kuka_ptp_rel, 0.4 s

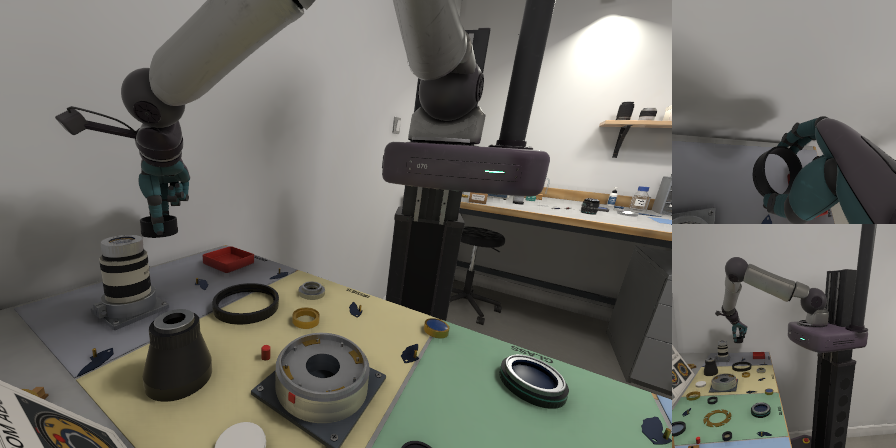R joints 19 70 -53 87 20 38 76, 296 -490 117, 0 0 -100, -73 -69 0, 51, tips 15 14 125, 24 81 125, 7 81 125, -10 43 56, -22 42 51. Torso joints 782. Base. Camera 727 -28 281, -93 -26 -26, -28 96 6

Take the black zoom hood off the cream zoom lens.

PTP_REL {A1 4.40, A2 9.43, A3 0.71, A4 -9.67, A5 3.88, A6 8.30, A7 12.59}
GRIP(36.6)
